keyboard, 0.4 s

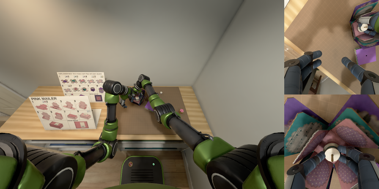R -49 759 552, 1 100 0, 94 -1 33, 25, tips 0 -21 145, 12 22 147, -12 21 146. L -101 594 386, 0 100 0, 77 0 64, 45, tips 0 32 146, 12 -30 146, -12 -30 147. Base. Head 0 52. Camera 807, 0 79 62, 100 0 0

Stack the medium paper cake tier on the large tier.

R> r1 z8 thumb 0 -7 0 index 0 7 0 middle 0 7 1 L> x1
